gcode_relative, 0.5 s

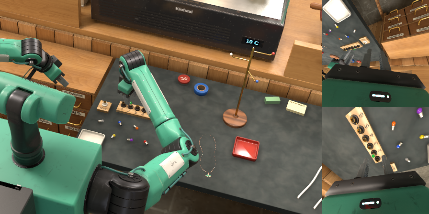R 696 -80 80, 14 3 -99, -95 30 -12, 35. L 611 155 167, 37 -33 -87, 58 81 -5, 23. Camera -686 -450 1524, 68 12 -72, 26 -96 8

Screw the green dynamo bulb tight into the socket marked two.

T1 G91 G1 X-50.7 Y-14.3 Z49.3 A-1.0 B-14.5 C12.0 S35.5
T2 G91 G1 X-0.3 Y-0.2 Z0.2
